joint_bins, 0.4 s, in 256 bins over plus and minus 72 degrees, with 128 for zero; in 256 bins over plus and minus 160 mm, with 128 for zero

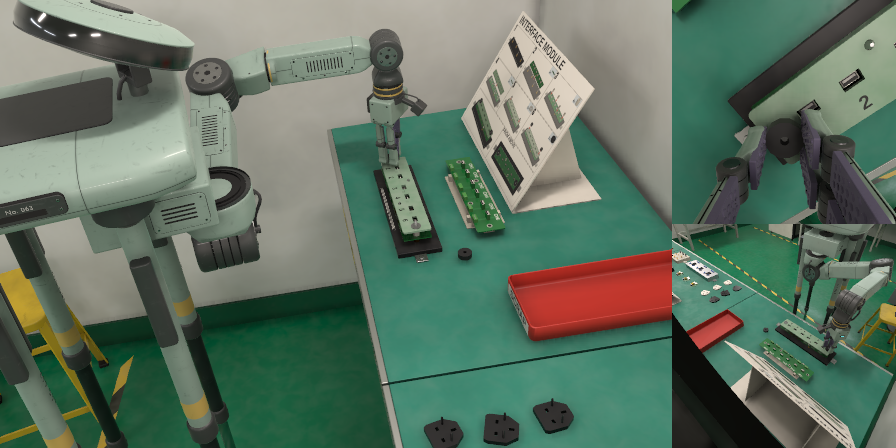R joints -89 111 85 99 69 92 33, 626 299 72, -1 0 -100, -70 -71 0, 25. Torso joints 569. Base. Camera 253 -1074 939, 13 79 -59, 96 -24 -11

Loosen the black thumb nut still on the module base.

128 126 127 128 130 130 42 33 128 128 128 128
